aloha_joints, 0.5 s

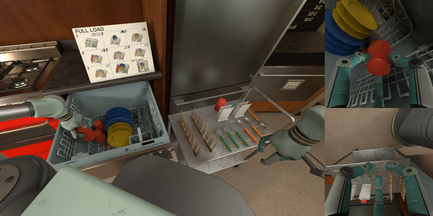R joints 80 61 -83 123 -131 111 116, 402 -289 441, 0 0 -100, 0 100 0, 34, tips 0 -25 146, 22 12 146, -21 12 147. L joints 80 97 -111 108 91 -62 59, 296 574 320, 14 6 -99, -89 -44 -15, 49, tips 0 33 146, 28 -15 146, -28 -16 146. Torso joints 357. Base. Head 20 48. Camera 98 28 915, 63 23 -74, 34 -94 0
[1.398, 1.694, -1.945, 1.879, 1.588, -1.081, 1.038, 0.34, 0.000, 0.033, 0.146, 0.028, -0.015, 0.146, -0.028, -0.016, 0.146, 1.396, 1.064, -1.447, 2.150, -2.288, 1.933, 2.019, 0.24, 0.000, -0.025, 0.146, 0.022, 0.012, 0.146, -0.021, 0.012, 0.147, 0.357, 0.000, 0.000, 0.000, 0.349, 0.836]

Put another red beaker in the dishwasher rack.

[1.151, 1.441, -2.124, 1.623, 1.341, -0.576, 1.071, 0.24, 0.000, 0.020, 0.141, 0.014, -0.006, 0.141, -0.013, -0.006, 0.141, 1.397, 1.064, -1.447, 2.151, -2.287, 1.934, 2.019, 0.24, 0.000, -0.025, 0.146, 0.022, 0.013, 0.147, -0.022, 0.012, 0.147, 0.357, 0.000, 0.000, 0.000, 0.350, 0.836]
